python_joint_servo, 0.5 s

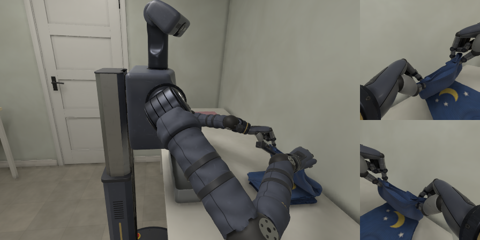R joints 36 53 -54 112 10 -25 67, 589 -136 185, 47 44 -76, 78 20 59, 0, tips 13 38 123, 16 56 125, 7 45 63, -10 43 56, -22 42 51. L joints 36 29 -57 112 -6 -48 68, 583 5 184, 50 -40 -77, -80 13 -59, 0, tips 15 -35 124, 17 -51 126, 6 -45 63, -10 -43 56, -22 -42 51. Torso joints 734. Base. Camera 26 -707 592, 15 93 -35, 99 -14 4
right.servo_j([0.634, 0.923, -0.940, 1.957, 0.168, -0.438, 1.164])
right.gripper.move(0.000)
right.move_thumb(0.013, 0.038, 0.123)
right.move_index(0.016, 0.056, 0.125)
right.move_middle(0.007, 0.045, 0.063)
right.move_ring(-0.010, 0.043, 0.056)
right.move_little(-0.022, 0.042, 0.051)
left.servo_j([0.631, 0.511, -0.987, 1.951, -0.109, -0.842, 1.195])
left.gripper.move(0.000)
left.move_thumb(0.015, -0.035, 0.124)
left.move_index(0.017, -0.051, 0.126)
left.move_middle(0.006, -0.045, 0.063)
left.move_ring(-0.010, -0.043, 0.056)
left.move_little(-0.022, -0.042, 0.051)
torso.move(0.734)
base.move(0.000, 0.000, 0.000)

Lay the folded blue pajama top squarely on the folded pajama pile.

right.servo_j([0.483, 0.928, -0.887, 1.996, 0.066, -0.430, 1.197])
right.move_thumb(0.019, 0.067, 0.110)
right.move_index(0.022, 0.027, 0.110)
right.move_ring(-0.011, 0.042, 0.056)
right.move_little(-0.021, 0.041, 0.051)
left.servo_j([0.522, 0.516, -1.001, 1.983, -0.212, -0.837, 1.227])
left.move_thumb(0.019, -0.066, 0.110)
left.move_index(0.024, -0.018, 0.107)
left.move_little(-0.021, -0.041, 0.052)
